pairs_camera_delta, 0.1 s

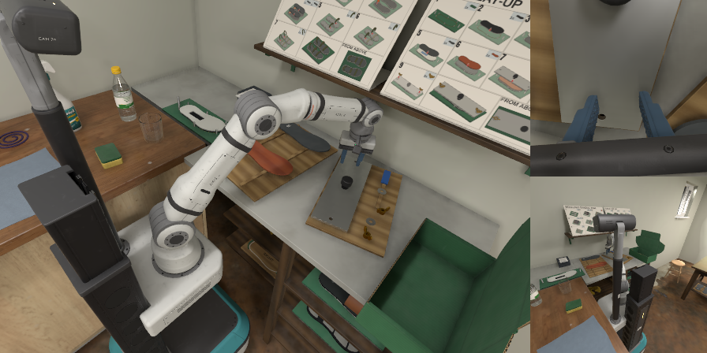R 309 -57 1065, -1 62 79, -97 -19 15, 45. Base. Camera 711, 8 -73 -68

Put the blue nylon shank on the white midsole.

position x=+51 y=+20 z=-15 rotation rx=+0.8 ry=+3.4 rz=+3.4 | base forward=+0 left=+0 turn_left=+0.0
